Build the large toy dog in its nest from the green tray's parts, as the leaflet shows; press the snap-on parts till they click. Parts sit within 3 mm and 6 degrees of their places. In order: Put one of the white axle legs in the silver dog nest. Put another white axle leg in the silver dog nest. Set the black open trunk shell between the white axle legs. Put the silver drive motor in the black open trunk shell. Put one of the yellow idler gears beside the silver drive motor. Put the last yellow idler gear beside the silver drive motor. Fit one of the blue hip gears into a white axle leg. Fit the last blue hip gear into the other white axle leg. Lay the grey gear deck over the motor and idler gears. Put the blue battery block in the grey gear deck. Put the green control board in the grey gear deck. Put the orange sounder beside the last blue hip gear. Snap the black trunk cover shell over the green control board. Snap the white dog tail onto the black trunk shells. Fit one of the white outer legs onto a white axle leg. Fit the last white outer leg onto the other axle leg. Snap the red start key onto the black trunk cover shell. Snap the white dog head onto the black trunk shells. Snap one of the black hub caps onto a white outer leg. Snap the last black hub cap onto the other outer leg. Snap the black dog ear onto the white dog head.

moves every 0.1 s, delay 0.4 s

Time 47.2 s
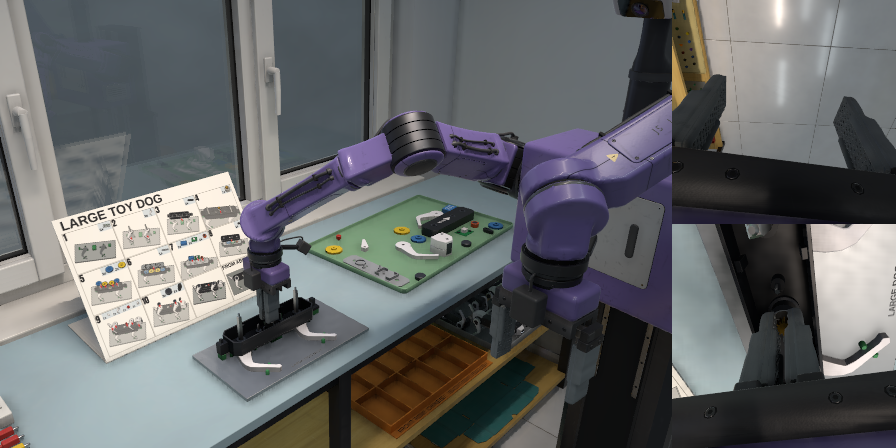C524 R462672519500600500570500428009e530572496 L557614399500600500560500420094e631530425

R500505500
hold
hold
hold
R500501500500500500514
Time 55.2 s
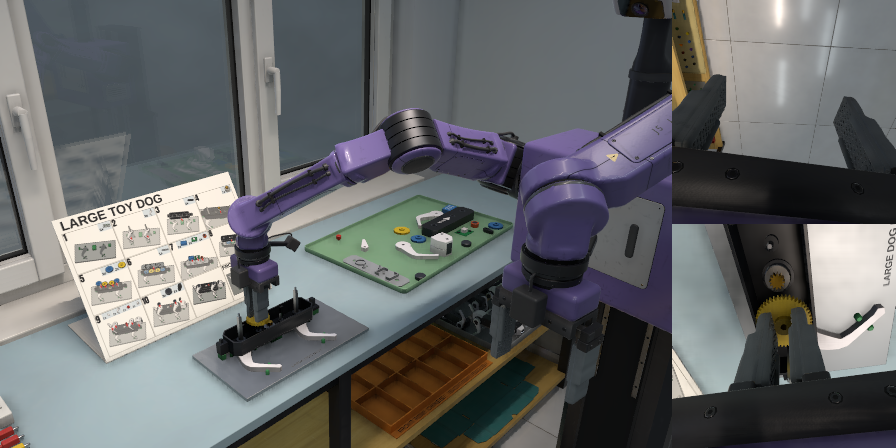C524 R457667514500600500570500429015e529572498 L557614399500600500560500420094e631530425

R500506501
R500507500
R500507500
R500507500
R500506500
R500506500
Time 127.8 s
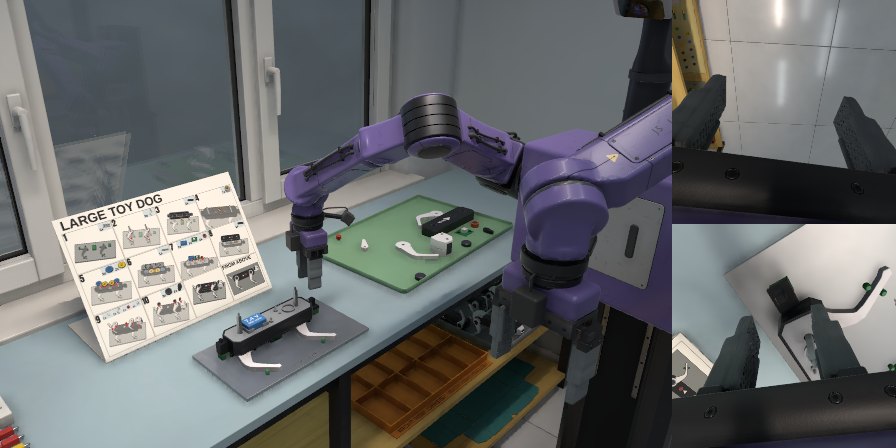C524 R485663544499600499541499409046e537563495 L557614399500600500560500420094e631531425

R560500562500519499500e475498541
R560500562501519499500e473500548
R560500563501519499500e473503555
R560500563501520500500e474507562
R560500563501520500500e477510568
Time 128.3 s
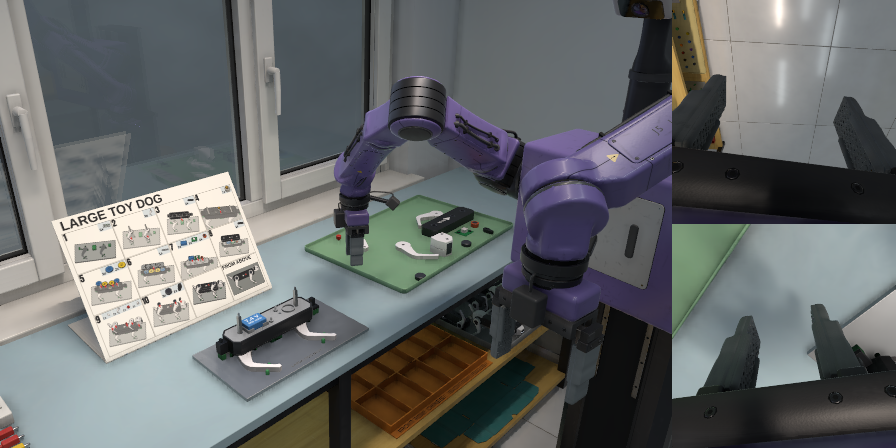C524 R510663570500600499513499401046e531559505 L557614399500600501560500420094e631531425

R560500564501520499500e482513573
R560500564501520499500e489515577
R561500564501520499500e496518578
R561500564501520499500e503520578
R561500564501520499500e510523577
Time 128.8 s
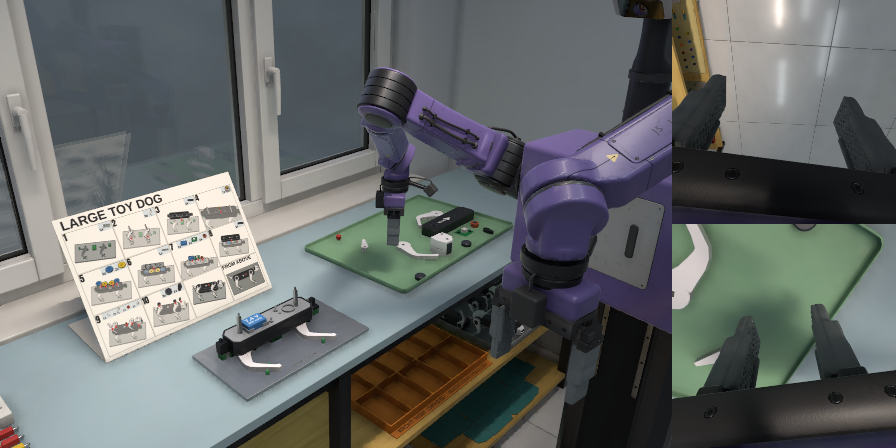C524 R535663596499600499485499401046e520560529 L557614399500600501560500420094e631531425

R561500564501519499500e517526575
R561501563501519499500e522530571
R559505561501519499500
R555512557501518499500
R544522546501514500500
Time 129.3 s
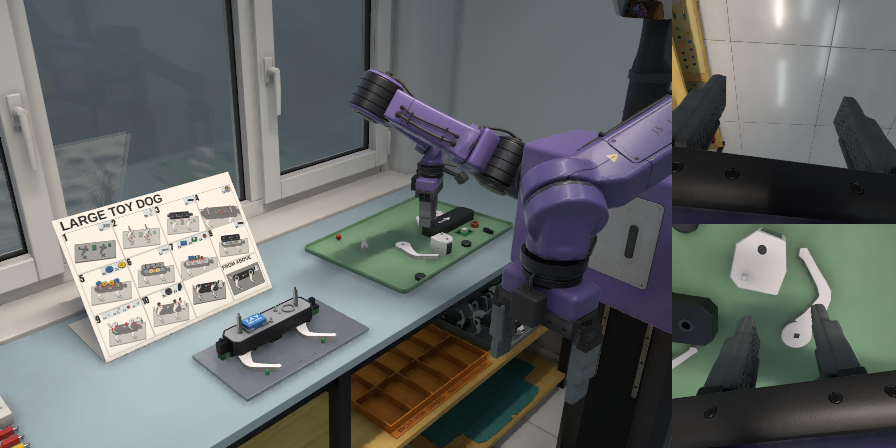C524 R560663622500600499457499410046e519567562 L557614399500600501560500420094e631531425

R532528533501510500500
R518526519
R508518509
hold
hold
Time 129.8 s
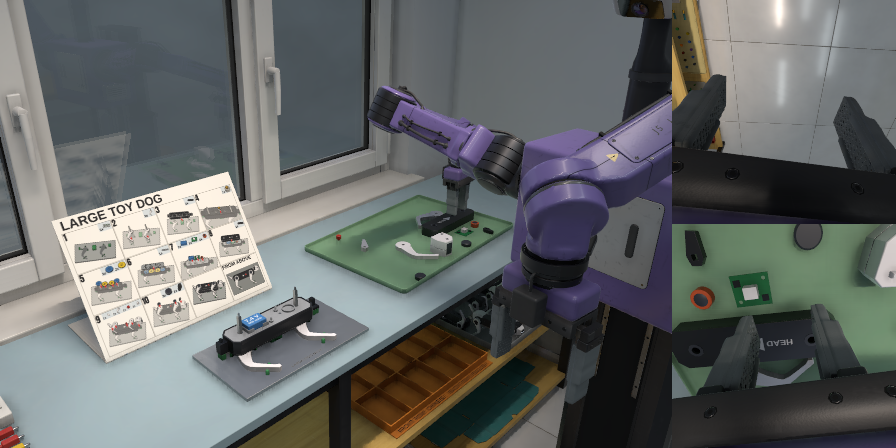C524 R584666646500600499435499424046e530581590 L557614399500600500560500420094e631531425

R501501501
hold
hold
R500500500
R501501499501500500479
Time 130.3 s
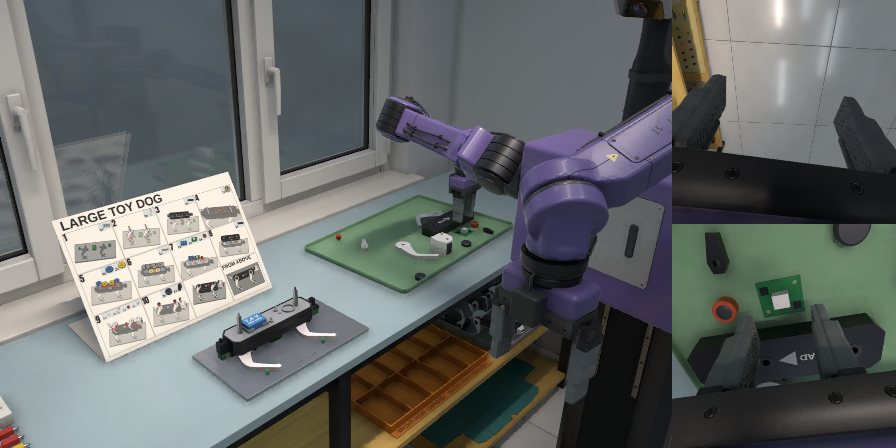C524 R588674651500600499431499427046e535587595 L557614399500600500560500420094e631530425

R502504498
R503511497
R504519496
R504522497
R503519498
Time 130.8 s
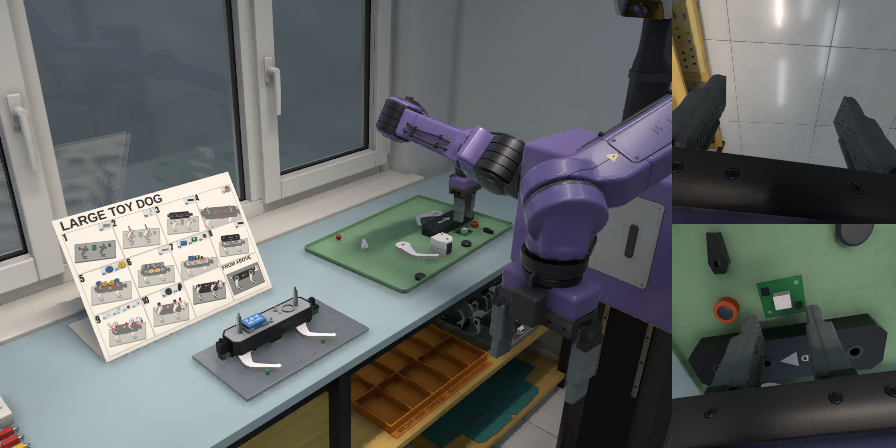C524 R588674651500600500431500427025e535587595 L557614399500600500560500420094e631530425

R501512500
hold
hold
hold
R500500500500500500475
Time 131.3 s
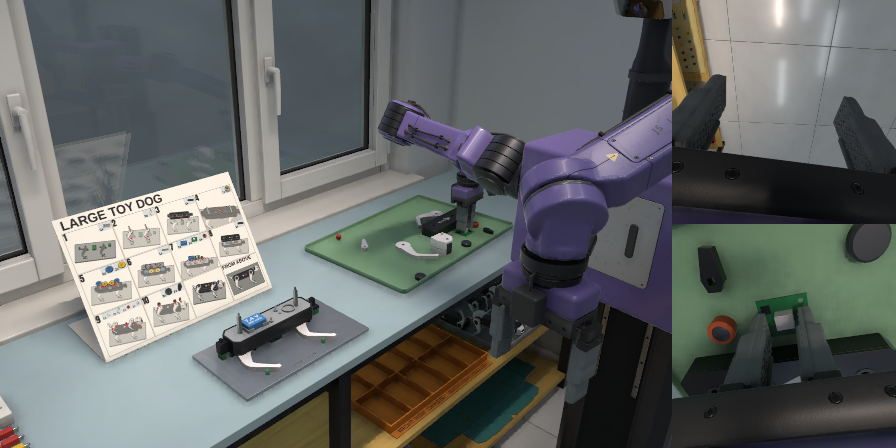C524 R590681650500600500431500427025e536589597 L557614399500600500560500420094e631530425

hold
hold
hold
hold
hold
R500494500
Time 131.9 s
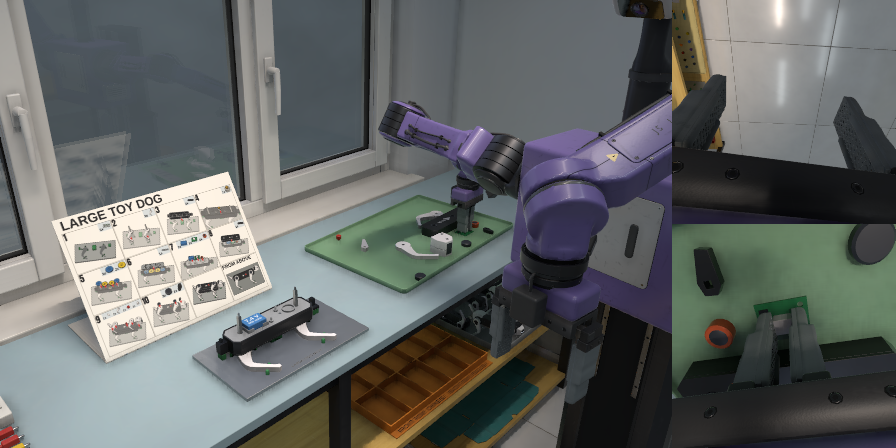C524 R590682650500600500431500427015e536590597 L557614399500600500560500420094e631530425

R499487498
R493472493
R484460485
R469454472
R456458458
R445470447
R440482442499501500500
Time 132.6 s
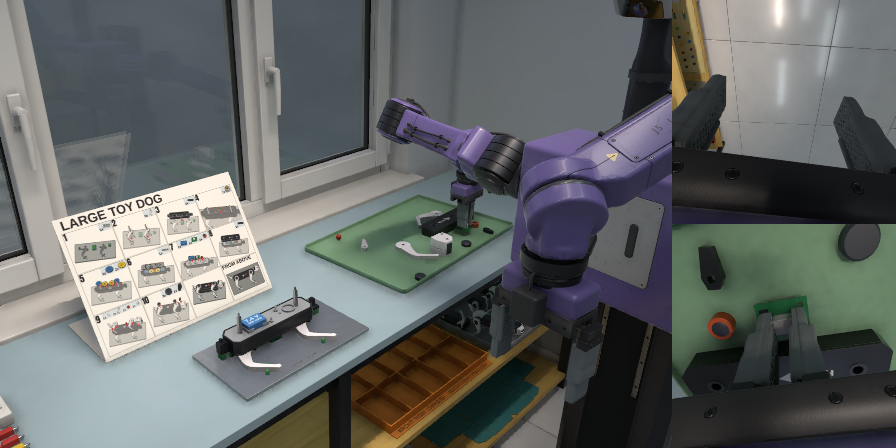C524 R589677649500600501431500427015e535588596 L557614399500600500560500420094e631530425

R438490439
R438493439e483472422
R438493438e490477420
R439493438e497481419
R439493437498501500500e506483419
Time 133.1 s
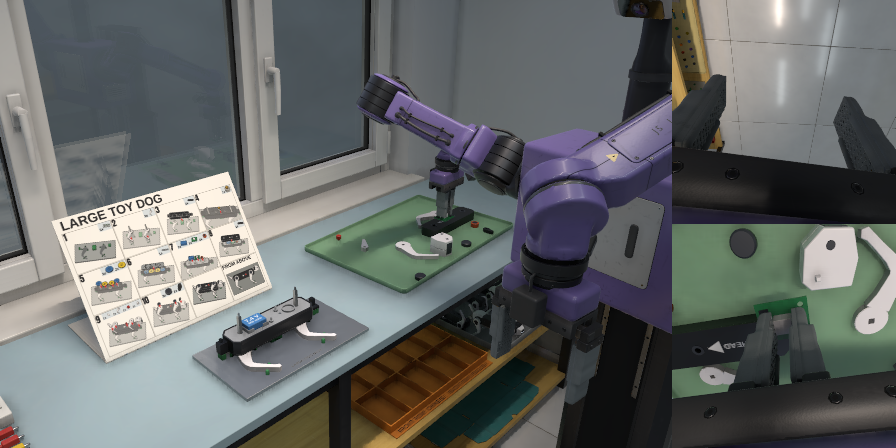C524 R568663630500600502431501428015e523571575 L557614399500600500560500420094e631530425

R439493438e513485421
R439493437e520488425
R439493437e525490430
R440494437499501500500e529493437
R440493437e531496444
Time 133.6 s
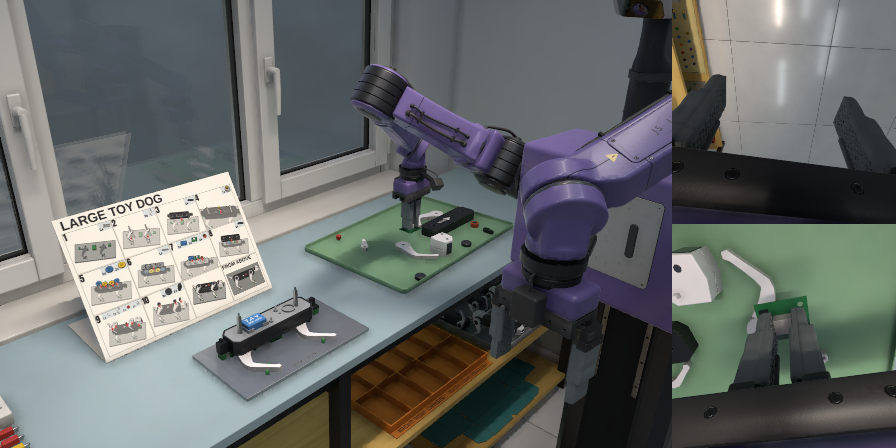C524 R542660605500600501430501428015e519560541 L557614399500600500560500420094e631530425

R440493437e530499452
R440493436e528501459
R440493435499501501500e525503466
R440493435e521505473
R440493435e516506479
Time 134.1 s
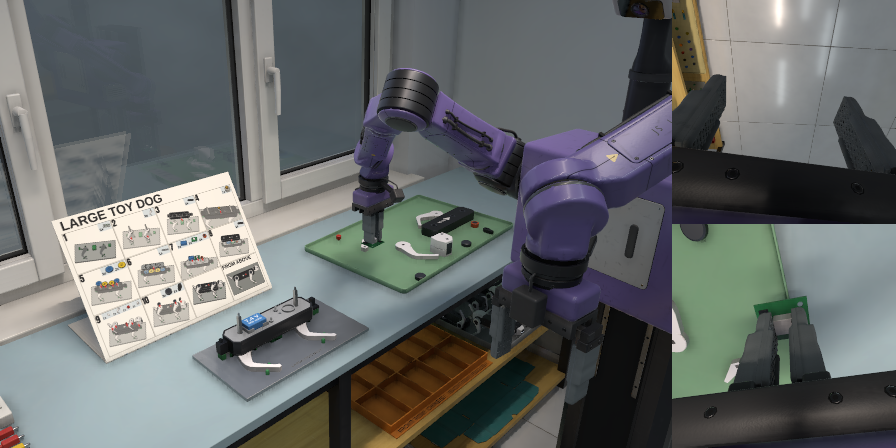C524 R517657579501600501429501429015e529557511 L557614399500600500560500420094e631531425

R441494435499501500500e510500490
R441494434
R441497435
R445504438
R451514443500501501500e487522496
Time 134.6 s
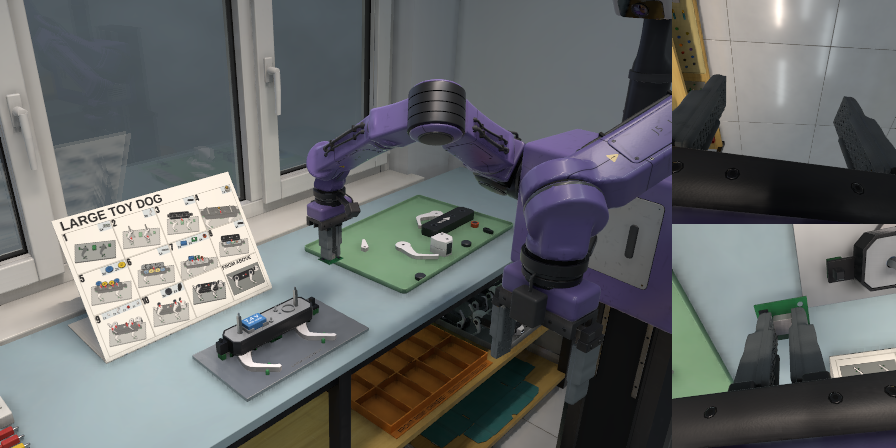C524 R492654552500600501429501430015e539559496 L557614399500600500560500420094e631531425

R463525457e485526496
R475531471e485527497
R487528485499500501500
R494519493
R498510498
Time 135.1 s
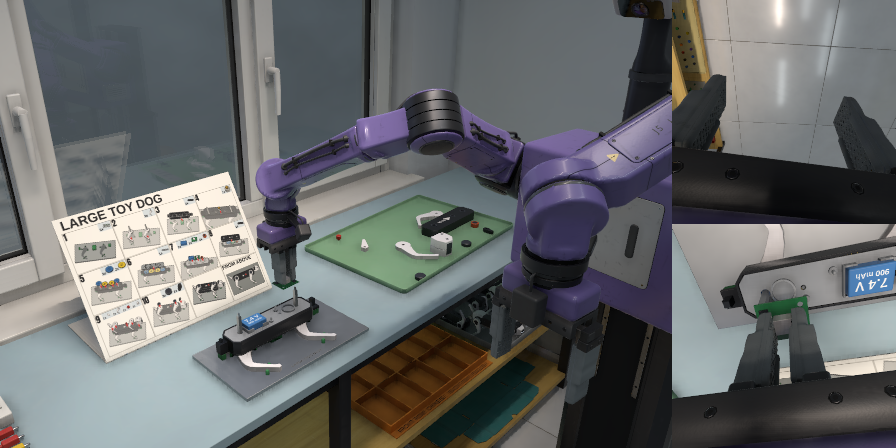C524 R469655527501600501428501431015e538563495 L557614399500600500560500420094e631530425

hold
hold
hold
hold
R500500500
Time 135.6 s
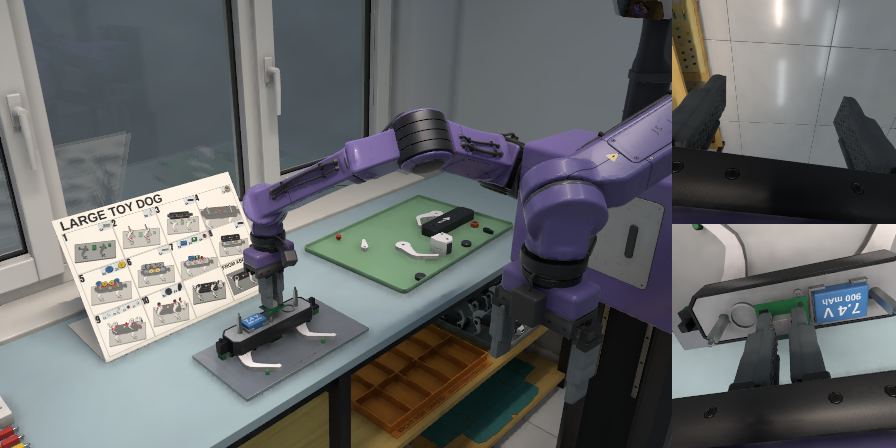C524 R464664521500600500428500431015e533570494 L557614399500600500560500420094e631531425

R500501499
R500504499
R500506500
R500507500
R500506500
R501506500
R501506500
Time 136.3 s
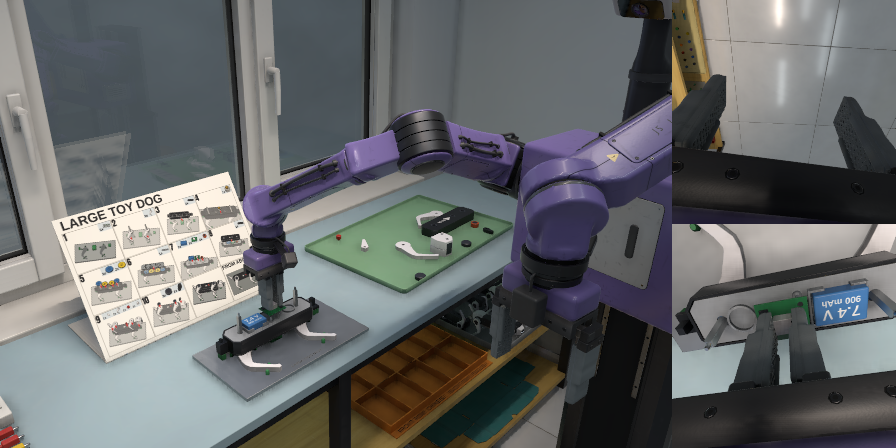C524 R464665521500600500428500431015e533571494 L557614399500600500560500420094e631531425

R500500500
hold
hold
hold
hold
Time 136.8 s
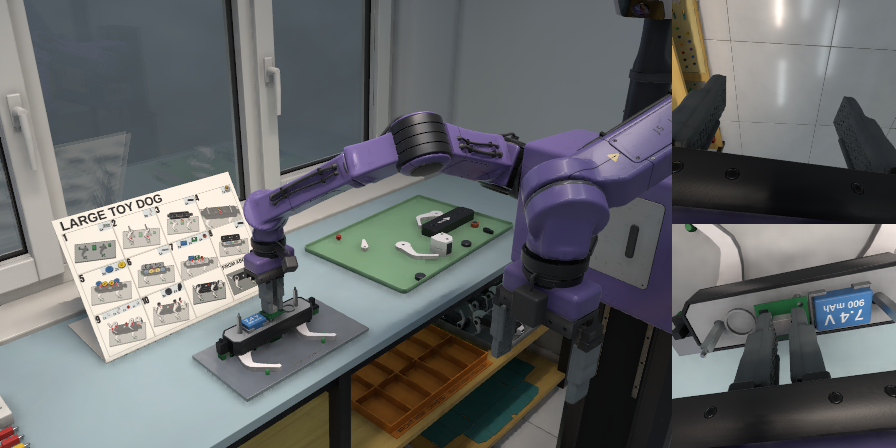C524 R464667521499600500428500431015e532572494 L557614399500600500560500420094e631531425

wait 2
R501499500
R501498500
R501497501
R501498502
R500501502500500501500
R500503501
R500505500
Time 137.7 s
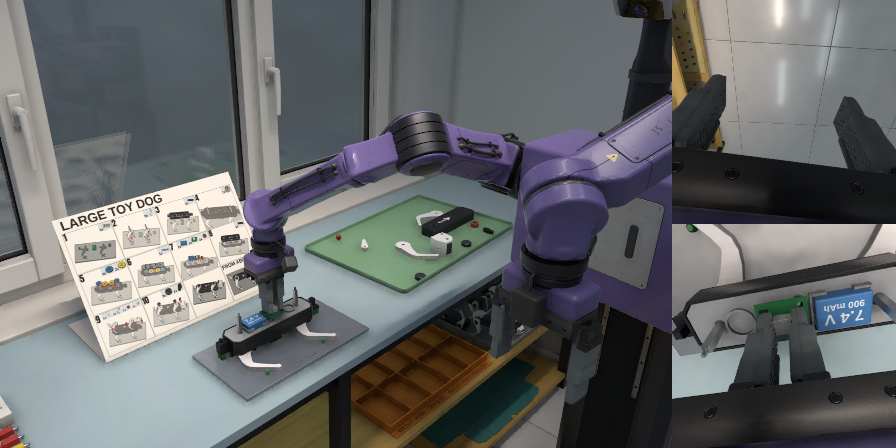C524 R464667521500600500428500431015e533571494 L557614399500600500560500420094e631531425

R500505500
R500505500
R500505500
hold
hold
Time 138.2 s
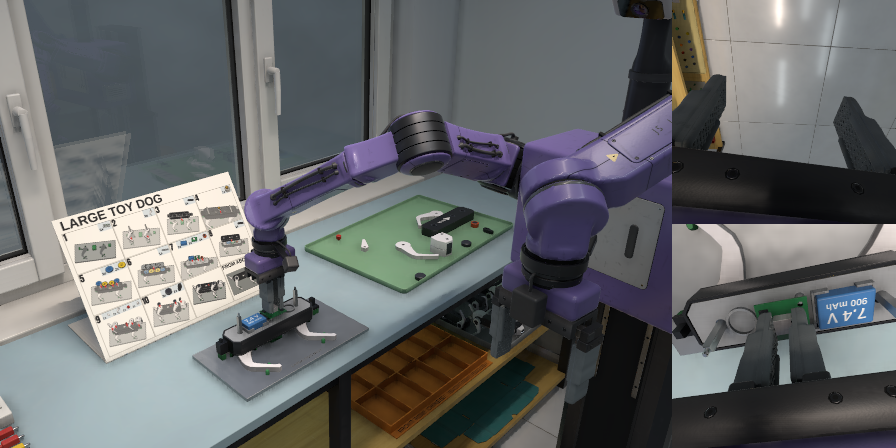C524 R464667521499600500428500431015e533571494 L557614399500600500560500420094e631531425

hold
R500501500500500500515
R500501500500500500507
hold
hold
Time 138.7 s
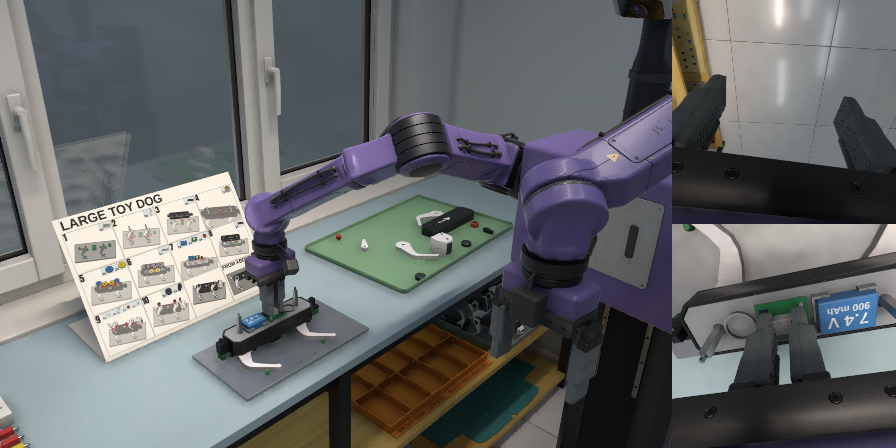C524 R464669521499600500428500431015e532572494 L557614399500600500560500420094e631531425

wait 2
R500498500
R500492500
R502481503
R507468507e511482499
R517464518500499500500e515477499
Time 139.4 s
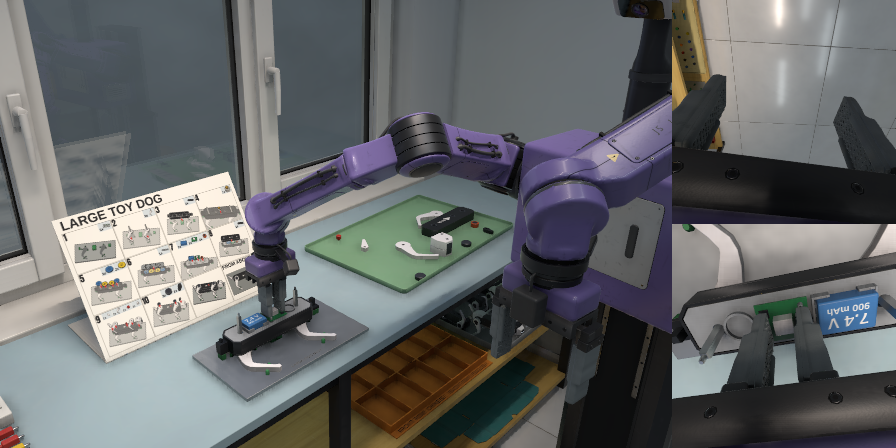C524 R464669521499600500428499431022e532572494 L557614399500600500560500420094e631531425

R530470531e516475501
R542482545e514468510
R551492555500499499500
R557497560
R560500562e505478516
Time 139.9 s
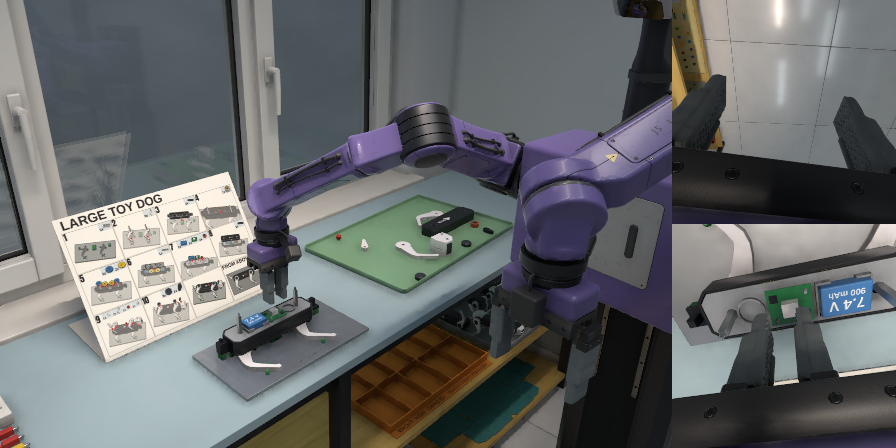C524 R466660524499600500428499431022e535567494 L557614399500600500560500420094e631531425

R561500562e501482518
R561500563501499499500e496485521
R561500563501499499532e492486526
R561501564e488488531
R560501563e485490537
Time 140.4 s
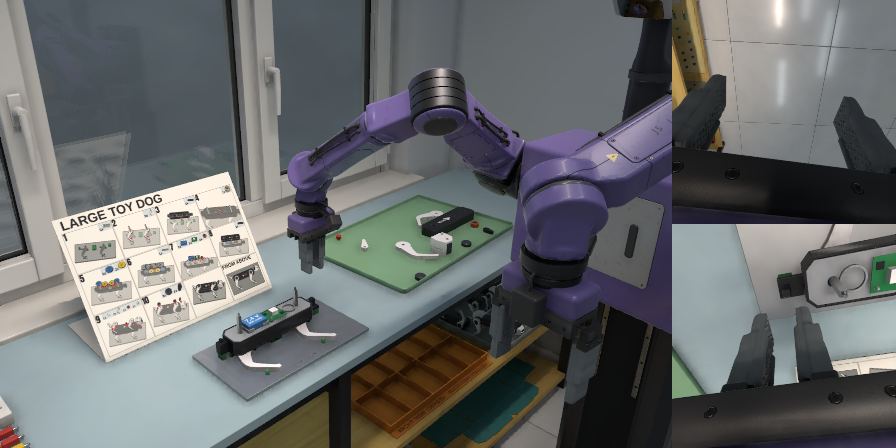C524 R487656545499600500429499430022e540554499 L557614399500600500560500420094e631531425

R560501563500499499500e482492543
R560500563e481494549
R561500563e481497554
R561500564501499500500e483500559
R561500564e486503564
